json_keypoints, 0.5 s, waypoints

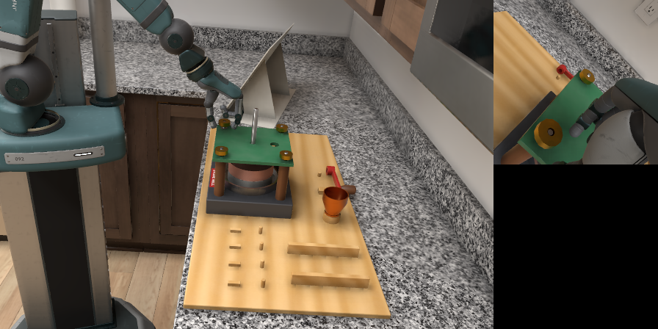R 158 431 1093, -1 0 -100, 26 97 0, 20, tips 15 22 124, 15 71 125, 6 43 74. Base. Camera 1142 134 1556, -82 30 -49, 31 95 8
{"arm": {"points": [158.5, 430.3, 1212.5, 152.6, 411.3, 1092.5, 163.0, 450.1, 1092.6], "thumb": [15.4, 22.2, 124.3], "index": [15.1, 71.4, 125.0], "middle": [6.3, 43.3, 74.3]}, "base": [0.0, 0.0, 0.000]}

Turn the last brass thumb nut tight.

{"arm": {"points": [109.1, 452.3, 1210.6, 106.3, 432.5, 1090.6, 111.7, 471.6, 1090.5], "thumb": [15.5, 21.9, 124.3], "index": [14.9, 70.7, 124.8], "middle": [6.2, 43.4, 74.4]}, "base": [0.0, 0.0, -0.001]}
